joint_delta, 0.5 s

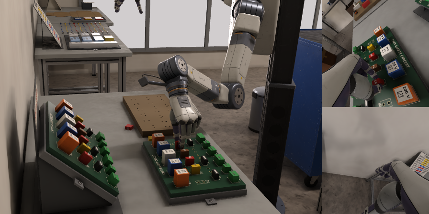R joints 114 27 -97 92 -102 78 -112, 613 -64 327, 0 0 -100, 100 0 0, 96, tips 15 -12 123, 21 106 124, 4 106 125, -13 107 122, -28 104 102. L joints 8 34 52 88 -21 -103 58, 255 752 53, 1 1 -100, 54 -84 0, 1, tips 15 -35 124, 16 -58 125, 6 -45 63, -10 -42 56, -22 -41 51. Torso joints 726. Base. Camera 149 1815 554, 14 -93 -35, -99 -17 4

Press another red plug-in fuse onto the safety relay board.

R500497500497500501500500 L497491501486500518507499t503477491i504521491m500500500r500499500l501501501 B500500500
